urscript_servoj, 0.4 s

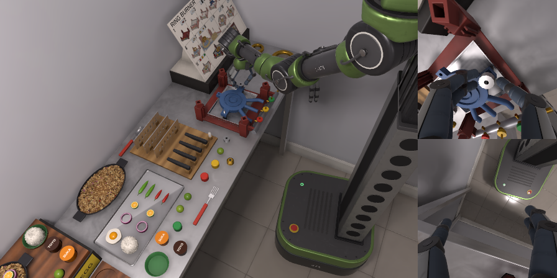R joints -3 -40 115 -42 -67 -92, 215 -282 867, 1 0 -100, -35 94 -1, 126, tips 0 -74 145, 12 73 147, -12 73 146. L joints -40 36 48 29 -95 73, 502 -170 942, 12 10 -99, -83 -53 -15, 32, tips 0 25 145, 12 -24 147, -12 -24 147. Torso joints 786. Base. Camera 212 880 2011, 25 -54 -80, -95 -30 -9
servoj([-0.0568, -0.7044, 2.0058, -0.7357, -1.1636, -1.6086]) # right
rq_move(0) # right
set_thumb([0.000, -0.074, 0.145]) # right
set_index([0.012, 0.073, 0.147]) # right
set_middle([-0.012, 0.073, 0.146]) # right
servoj([-0.6914, 0.6306, 0.8351, 0.5101, -1.6521, 1.2656]) # left
rq_move(191) # left
set_thumb([0.000, 0.025, 0.145]) # left
set_index([0.012, -0.024, 0.147]) # left
set_middle([-0.012, -0.024, 0.147]) # left
set_torso([0.786])
set_base([0.000, 0.000, 0.0000])

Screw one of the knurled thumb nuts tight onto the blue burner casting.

servoj([-0.0555, -0.7039, 2.0052, -0.7357, -1.1629, -1.6095]) # right
set_index([0.012, 0.074, 0.147]) # right
set_middle([-0.012, 0.074, 0.146]) # right
servoj([-0.7011, 0.4850, 1.0785, 0.4088, -1.1964, 2.2667]) # left
rq_move(190) # left
set_base([0.000, 0.000, 0.0003])
